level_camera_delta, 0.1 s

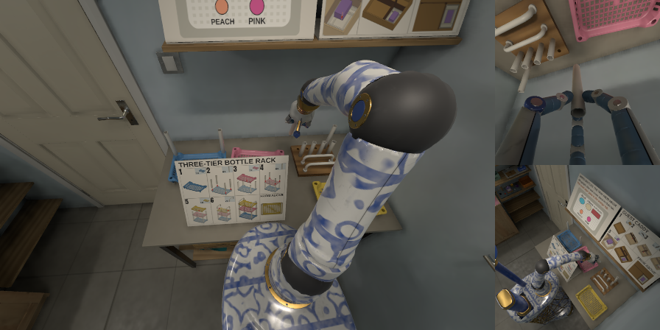R 204 493 606, 7 83 56, -71 -35 62, 15, tips 0 -16 146, 14 8 147, -12 7 146. Base. Camera 788, 0 80 60, 100 0 0

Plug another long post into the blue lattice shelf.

R449501489502492502485t500511495i485489491m512494494
